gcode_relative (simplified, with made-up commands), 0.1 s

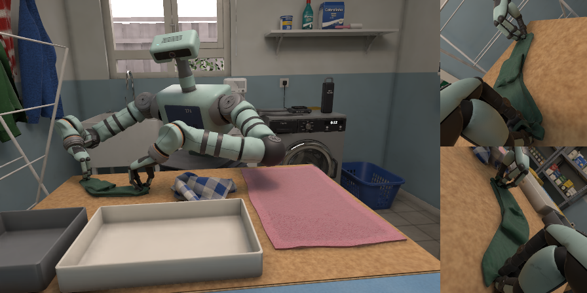R 550 -107 835, 6 15 -99, 37 91 16, 0, tips 13 23 103, 17 34 102, 4 32 102. L 526 115 834, 7 -10 -99, -54 83 -13, 0, tips 13 -22 104, 17 -34 103, 4 -34 103. Base. Camera 1062 724 1161, -83 -50 -25, -51 86 -2

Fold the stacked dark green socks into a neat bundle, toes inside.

T1 G91 G1 X0.2 Y1.2 Z3.0 A-0.7 B0.4 C0.5 S0.0
T2 G91 G1 X0.0 Y0.0 Z0.0 A0.0 B0.0 C0.0 S0.5
